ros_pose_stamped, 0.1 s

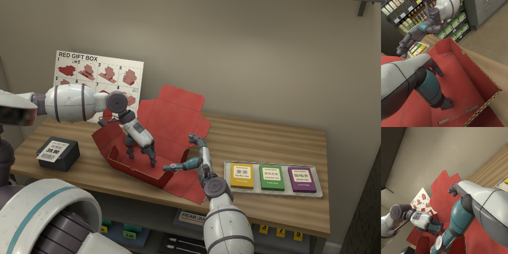R 725 -112 123, 1 99 -12, 100 0 6, 119, tips 21 -34 140, 30 150 140, 6 150 141. L 719 48 22, 0 0 -100, 1 100 0, 53, tips 21 -8 154, 21 -109 154, 9 -54 90. Base. Camera -255 -677 1057, 72 38 -59, 48 -88 2
right_pose: {position: {x: 0.7251, y: -0.1125, z: 0.1227}, orientation: {x: -0.515, y: -0.543, z: -0.485, w: 0.452}}
right_gripper: {position: 0.1190}
right_thumb: {thumb_x: 0.0214, thumb_y: -0.0343, thumb_z: 0.1400}
right_index: {index_x: 0.0298, index_y: 0.1499, index_z: 0.1400}
right_middle: {middle_x: 0.0057, middle_y: 0.1505, middle_z: 0.1413}
left_pose: {position: {x: 0.7191, y: 0.0479, z: 0.0224}, orientation: {x: 0.006, y: 1.000, z: 0.001, w: 0.001}}
left_gripper: {position: 0.0528}
left_thumb: {thumb_x: 0.0212, thumb_y: -0.0082, thumb_z: 0.1535}
left_index: {index_x: 0.0206, index_y: -0.1085, index_z: 0.1542}
left_middle: {middle_x: 0.0088, middle_y: -0.0542, middle_z: 0.0903}
base: {forward: 0.0000, left: 0.0000, turn_left: 0.000}

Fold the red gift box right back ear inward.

right_pose: {position: {x: 0.7282, y: -0.0891, z: 0.1046}, orientation: {x: -0.517, y: -0.539, z: -0.490, w: 0.449}}
right_thumb: {thumb_x: 0.0214, thumb_y: -0.0335, thumb_z: 0.1404}
right_index: {index_x: 0.0297, index_y: 0.1493, index_z: 0.1408}
right_middle: {middle_x: 0.0057, middle_y: 0.1498, middle_z: 0.1420}
left_pose: {position: {x: 0.7184, y: 0.0492, z: 0.0103}, orientation: {x: 0.009, y: 1.000, z: 0.006, w: -0.002}}
left_gripper: {position: 0.0291}
left_thumb: {thumb_x: 0.0218, thumb_y: -0.0195, thumb_z: 0.1535}
left_index: {index_x: 0.0222, index_y: -0.0965, index_z: 0.1553}
left_middle: {middle_x: 0.0088, middle_y: -0.0542, middle_z: 0.0865}
base: {forward: 0.0000, left: 0.0001, turn_left: 0.000}
